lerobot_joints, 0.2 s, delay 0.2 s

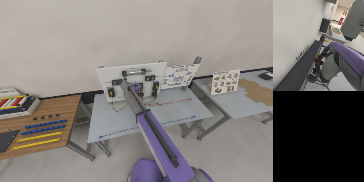R joints -37 86 236 -52 -78 117, 769 340 229, 44 3 -90, 40 -90 17, 0, tips 18 35 105, 19 60 104, 7 32 70, -8 28 64, -17 31 56. Torso joints 696. Base. Camera 36 190 920, 70 15 -70, 21 -98 0
{"j1.pos": -36.6, "j2.pos": 85.9, "j3.pos": 236.4, "j4.pos": -52.2, "j5.pos": -77.8, "j6.pos": 117.2, "grip.pos": 0, "thumb_x.pos": 17.7, "thumb_y.pos": 34.9, "thumb_z.pos": 104.7, "index_x.pos": 18.8, "index_y.pos": 59.8, "index_z.pos": 103.8, "middle_x.pos": 7.0, "middle_y.pos": 32.5, "middle_z.pos": 69.8, "ring_x.pos": -8.3, "ring_y.pos": 28.4, "ring_z.pos": 64.4, "little_x.pos": -17.5, "little_y.pos": 30.8, "little_z.pos": 55.8, "t1.pos": 696.5, "forward.pos": 0.0, "left.pos": 0.0, "turn_left.pos": 0.0}

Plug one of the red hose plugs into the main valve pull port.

{"j1.pos": -36.6, "j2.pos": 86.0, "j3.pos": 236.4, "j4.pos": -52.1, "j5.pos": -77.9, "j6.pos": 117.1, "grip.pos": 9, "thumb_x.pos": 16.8, "thumb_y.pos": 25.1, "thumb_z.pos": 103.8, "index_x.pos": 16.8, "index_y.pos": 69.3, "index_z.pos": 104.9, "middle_x.pos": 7.0, "middle_y.pos": 32.5, "middle_z.pos": 72.8, "ring_x.pos": -8.3, "ring_y.pos": 29.5, "ring_z.pos": 69.6, "little_x.pos": -16.8, "little_y.pos": 30.8, "little_z.pos": 61.7, "t1.pos": 696.5, "forward.pos": 0.2, "left.pos": -0.1, "turn_left.pos": 0.0}
